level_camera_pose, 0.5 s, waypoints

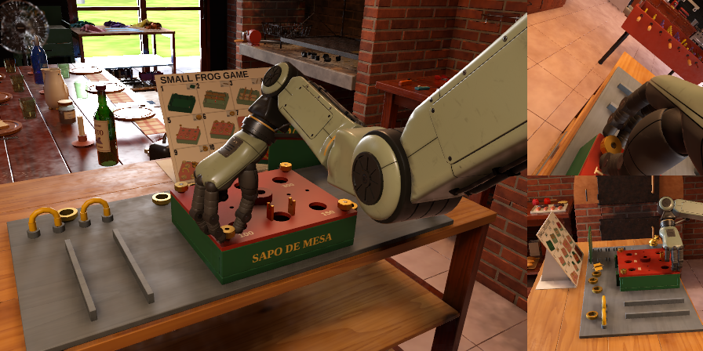R -49 407 717, 1 100 0, -86 0 -51, 19, tips 19 37 148, 31 75 150, 8 75 150, -13 49 75. Base. Camera 522, 1 39 92, 100 -3 0
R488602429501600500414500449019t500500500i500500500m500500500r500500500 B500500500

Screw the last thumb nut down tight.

R488602429500600500404500526004t502514497i498492498m500494498r500501495
